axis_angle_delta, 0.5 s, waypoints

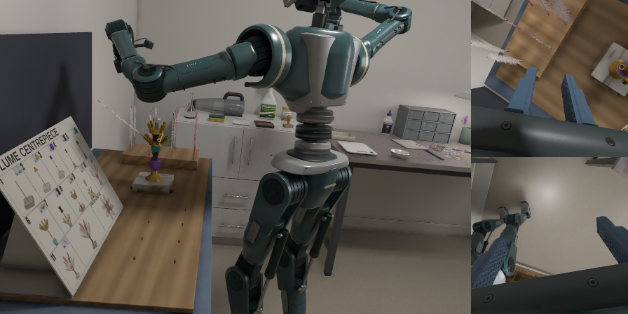R 314 -475 502, 0 0 -100, 0 -100 0, 110. L 476 366 323, 13 -44 -89, -89 34 -30, 32. Base. Camera -784 1070 548, 69 -66 -30, -66 -74 11

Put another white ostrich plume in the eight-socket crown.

right position: 0.0 0.0 0.0
left position: 1.1 -3.6 -1.2; rotation: 0.34 -0.29 -0.90 39.0
